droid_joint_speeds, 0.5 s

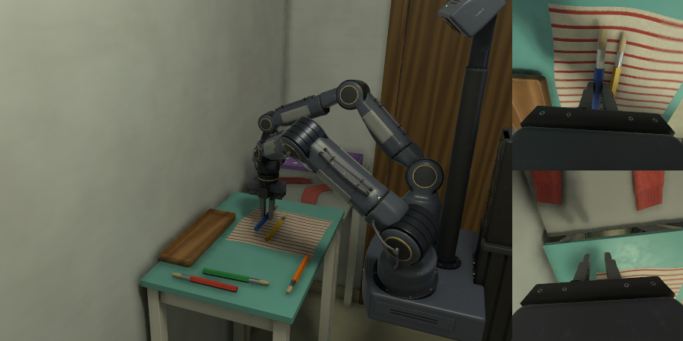R joints -4 48 -15 65 -10 66 -92, 599 -271 75, 0 0 -100, -100 0 0, 26. L joints -19 62 20 70 -39 67 -38, 523 -64 42, 0 0 -100, -100 -1 0, 16. Torso joints 474. Base. Camera 20 1272 744, 35 -87 -36, -92 -38 1

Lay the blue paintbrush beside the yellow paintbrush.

[0.00, 0.00, 0.00, 0.00, 0.00, 0.00, 0.00, 0.76, 0.01, 0.03, -0.01, 0.02, -0.01, -0.05, 0.00, 0.91, 0.000, 0.000, 0.000, 0.000]
